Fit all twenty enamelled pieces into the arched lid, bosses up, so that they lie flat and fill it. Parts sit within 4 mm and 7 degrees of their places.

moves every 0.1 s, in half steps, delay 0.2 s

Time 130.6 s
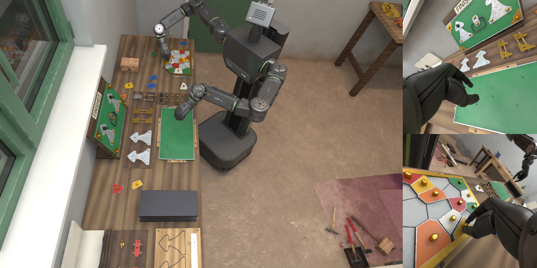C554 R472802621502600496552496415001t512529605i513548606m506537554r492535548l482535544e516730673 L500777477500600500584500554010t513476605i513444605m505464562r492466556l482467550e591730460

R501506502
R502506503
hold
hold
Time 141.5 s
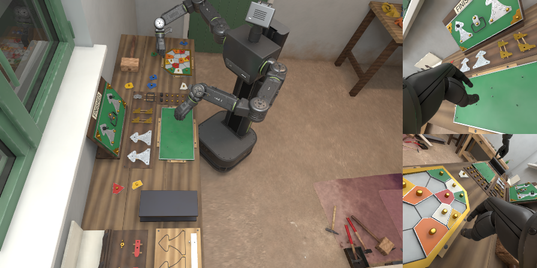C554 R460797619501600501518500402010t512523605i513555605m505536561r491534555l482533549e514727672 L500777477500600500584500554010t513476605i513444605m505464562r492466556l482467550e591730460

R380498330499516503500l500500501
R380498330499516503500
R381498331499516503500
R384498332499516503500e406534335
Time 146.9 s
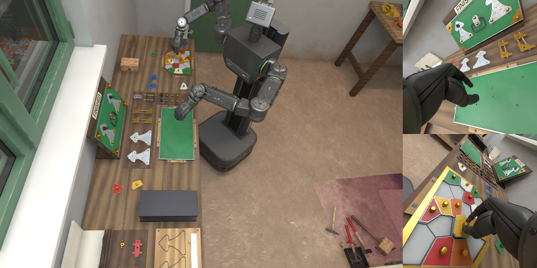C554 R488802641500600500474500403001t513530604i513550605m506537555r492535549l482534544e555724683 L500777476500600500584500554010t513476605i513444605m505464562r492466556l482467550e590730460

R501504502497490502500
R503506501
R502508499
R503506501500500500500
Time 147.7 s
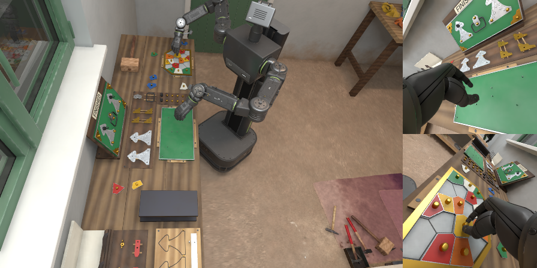C554 R488804641499600498479498402001t513530604i513550605m506537555r492535549l482534544e554727683 L500777476500600500584500554010t513476605i513444605m505464562r492466556l482467550e590730460

hold
Rt500503499i500497499
R502500499500498500500t499500500i500499500
Rt500499500i500501500
Rt500498500i500502500
Rt501498500i500502500
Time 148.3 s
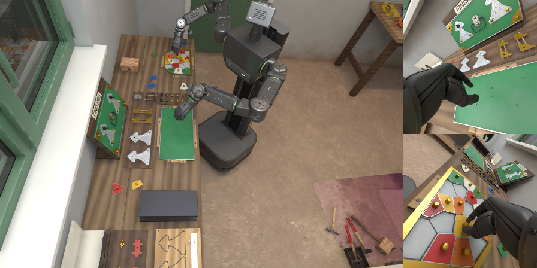C554 R488804641499600498479498402002t512529604i513551605m506537555r492535549l482534544e554727683 L500777476500600500584500554010t513476605i513444605m505464562r492466556l482467550e590730460

R502496499i500503500
R502484499t500497500i500502500m500500502r500500501l500500501
R500472493502502499500t500497500m500499504r500499504
R492460475502506499500t500497500i500501500m500500504r500500503
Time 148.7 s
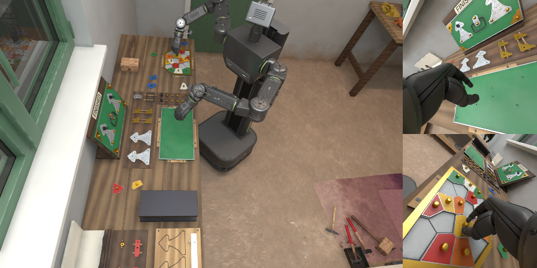C554 R488803641500600498479498402006t513527604i513554605m506537555r492535549l482534545e554727683 L500777477500600500584500554010t513476605i513444605m505464562r492466556l482467550e590730460

R477456446503512501500m500501503r500500502l500500501
R456466405504522500500m500501503r500500502l500500501
R438480367503530501500l500500501
R423490339502536499500l500500501
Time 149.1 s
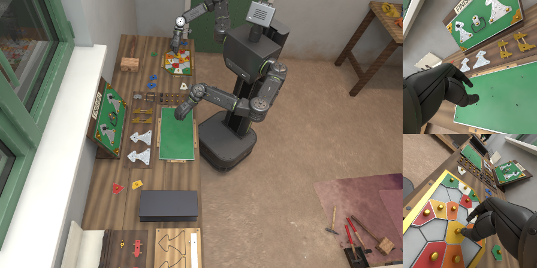C554 R485798635500600500474500403009t513524604i513554605m506537559r492534552l482534546e550722683 L500776477500600500584500554010t513476605i513444605m505464562r492466556l482467550e590730460

R417496321498540501500m499500501r500500502l500500501
R417498309497540502500l500500501e320488431
R420500303495540503500r500500502l500500501e331536427
R419498301495540503500m500499501l501499503
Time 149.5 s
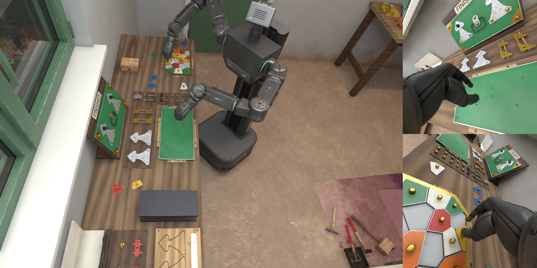C554 R472797611501600503456503410009t513524604i513555605m505537561r492534554l482534547e526715676 L500777476500600500584500554010t513476605i513444605m505464562r492466556l482467550e590730460

R416496308495542503500
R418496323496540505500t500499500
R426500344496536505500
R445520383498528504500
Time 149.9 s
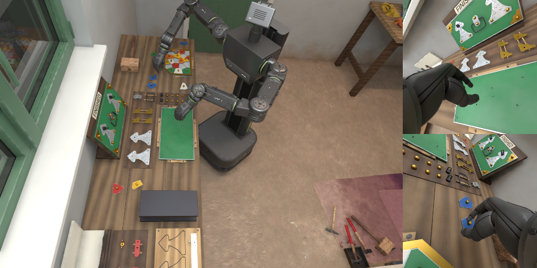C554 R459797581502600501439502421009t513524604i513555605m505537562r492534556l482533550e502728663 L500777477500600500584500554010t513476605i513444605m505464562r492466556l482467550e591730460

R465540423498520504500
R482552459
R492552484
R500536496
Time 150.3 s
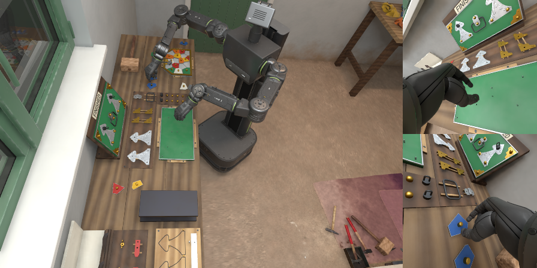C554 R452803565501600500429500430009t513523604i513555605m505536562r492534556l482533550e492738652 L500777476500600500584500554010t513476605i513444605m505464562r492466556l482467550e591730460

R502520499501500502500
hold
hold
hold
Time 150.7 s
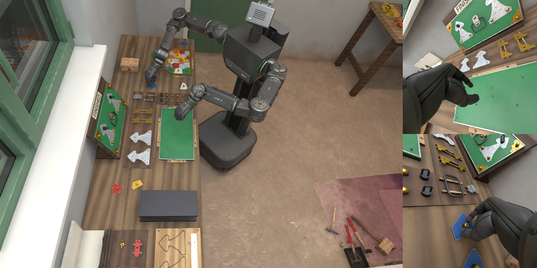C554 R451807565500600500429500430009t513523604i513555605m505536562r492534556l482533550e491740650 L500777476500600500584500554010t513476605i513444605m505464562r492466556l482467550e591730460

hold
Rt500504500i500497500
hold
Ri500497500
Rt500503500i500496500
Rt500503500i500496500
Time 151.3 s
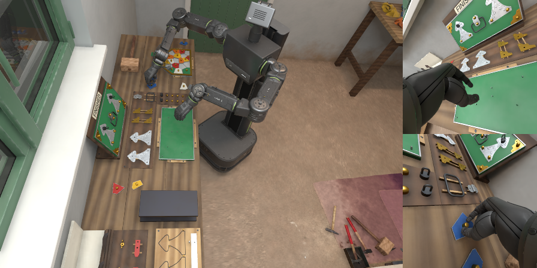C554 R451807565500600500429500430004t513527604i513551605m505536562r492534556l482533550e491740650 L500777476500600500584500554010t513476605i513444605m505464562r492466556l482467550e591730460

Rt500503500i500496500
Rt499500500i500498500
Rt500503499i500496499r500500499l500500499
R501500502t500506498i501493497m500500497r500500497l500500498
Rt501507498
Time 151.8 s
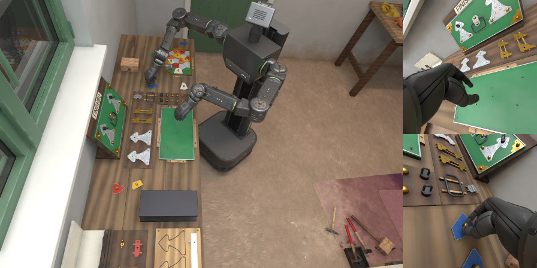C554 R451807565500600500429500430002t513528604i513549606m505536562r492534555l482533550e491740650 L500777476500600500584500554010t513476605i513444605m505464562r492466556l482467550e591730460

R503490501t501508498i501493498l501500498
R503472501m500500497r500500498l501500498
R513452511500490500500r500500498
R530438531500474500500m500500497r500500498l500500498
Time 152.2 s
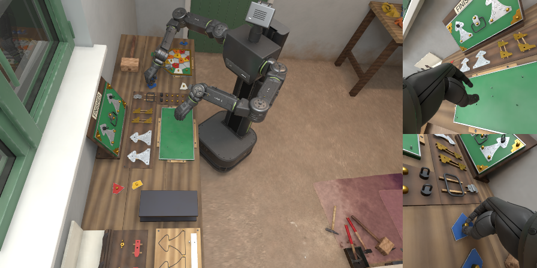C554 R451806565500600500429500430001t513529604i513548605m505537559r492534553l483533547e491740650 L500777476500600500584500554010t513476605i513444605m505464562r492466556l482467550e591730460

R560442560500448500500
R588460591502420499500m500500497r500500498l500500498
R610478616502400499500
R619490627500388500500e593432579
